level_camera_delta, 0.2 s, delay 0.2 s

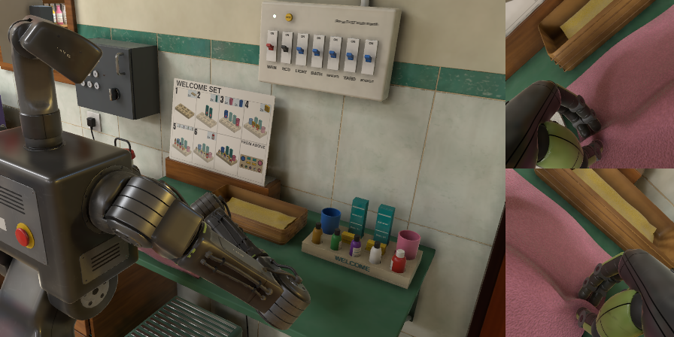R -64 684 1022, -4 100 3, 44 -1 90, 7, tips 16 38 122, 23 60 124, 6 60 124, -10 41 59, -22 40 54. L -234 684 1136, 5 100 -2, -62 1 -79, 9, tips 15 -37 123, 23 -61 125, 6 -60 124, -10 -42 58, -22 -41 53. Base. Camera 1559, 2 39 92, 100 -4 0

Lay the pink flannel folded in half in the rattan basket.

R499503499499500500518t499489502i501506501m500506502r500499506l501498505 L498504499499500501516t499510502i501495501m501494502r500501505l500502507 B500500500
